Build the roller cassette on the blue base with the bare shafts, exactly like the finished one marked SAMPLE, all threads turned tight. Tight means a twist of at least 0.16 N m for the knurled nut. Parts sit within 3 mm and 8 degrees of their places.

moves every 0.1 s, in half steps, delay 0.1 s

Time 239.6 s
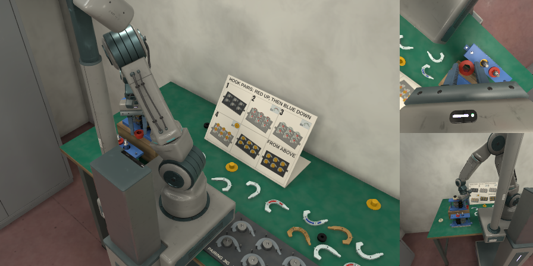C541 R438738524503597474400501494036e449622475

R455520506e476514515
R482516505e493506513
hold
hold
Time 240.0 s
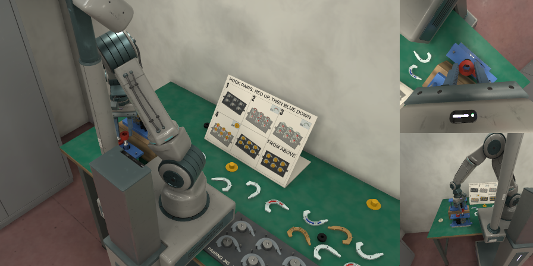C541 R426741525502597474400500495036e443625477

hold
hold
R500518500501500497500
R497534499500500496500
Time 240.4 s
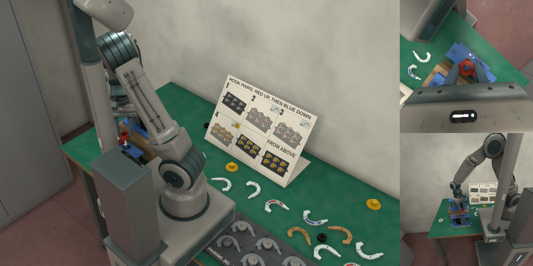C541 R427742525502597474400500495036e443626478

R497542499
R498536501
R502534499
R502532499
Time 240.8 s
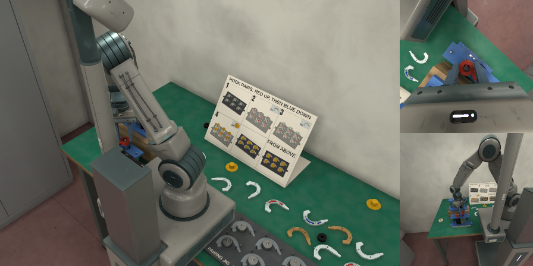C541 R426749525503596474400502495036e439629480

R500532500
R502526499
R502516499
hold
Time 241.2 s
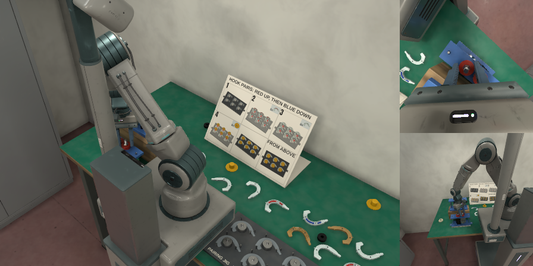C541 R426755525503597474400502495036e436631483

R500500500
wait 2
R500500500500500500510
R500500500500500500507
hold
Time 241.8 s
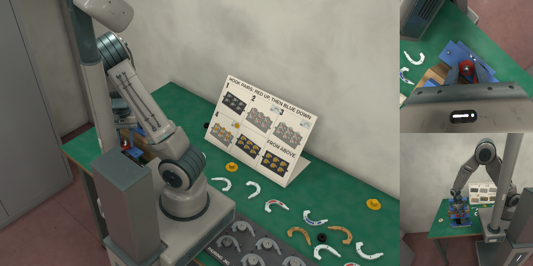C541 R426755525503597474400502495041e436632484

hold
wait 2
R500478500
R499452503
R488426520503500501500e523476471
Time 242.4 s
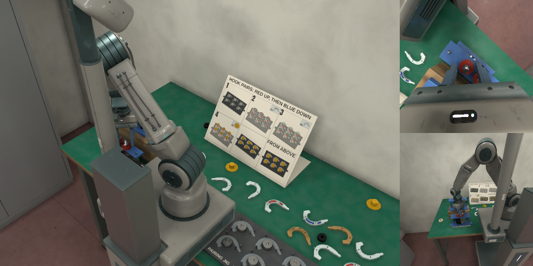C541 R426753525503597474400502495043e436631483

R474416544505502502500e514482476
R452428574510502501500
R440450594512504500516
R434482609514504501500
